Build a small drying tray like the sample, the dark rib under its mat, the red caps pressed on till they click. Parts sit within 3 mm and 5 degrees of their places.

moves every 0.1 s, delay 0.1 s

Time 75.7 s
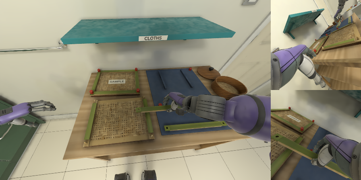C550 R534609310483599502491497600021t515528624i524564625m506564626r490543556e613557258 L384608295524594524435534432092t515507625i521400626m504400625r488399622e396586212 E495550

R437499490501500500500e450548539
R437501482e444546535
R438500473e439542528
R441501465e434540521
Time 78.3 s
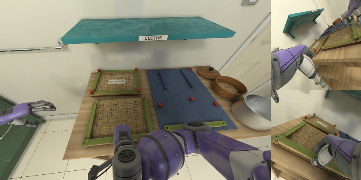C550 R479618272483599502491497600021t515528624i524564625m506564626r490543556e557596269 L385608295524594524435534433092t515507625i521400626m504400625r488399622e396586212 E495550

R500505500
R500505500
R500504500
R500502500
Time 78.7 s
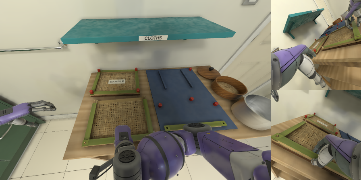C550 R479621272483599502491497600021t515528624i524564625m506564626r490543556e558596268 L385608295524594524435534433092t515507625i521400626m504400625r488399622e396586212 E495550

hold
hold
R500501502t502513496i499493498m500493497
R500502504t501505499i500498499m500497499
R500501507t500499500i500501500m500501500
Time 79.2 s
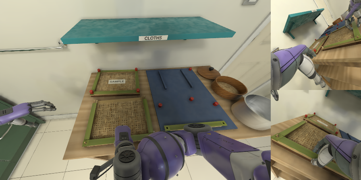C550 R479621273483599502491497600021t515528624i524564625m507564625r490543556e559596268 L385608295524594525435534433092t515507625i521400626m504400625r488399622e396586212 E495550

R500498511i500502500m500502500e500495507
R500486518t500500499i500503500m500503500e498491513
R504473524t500499500i500503500m500503500e500488517
R521471534t500496500i500506500m500507500r500499501e522482516
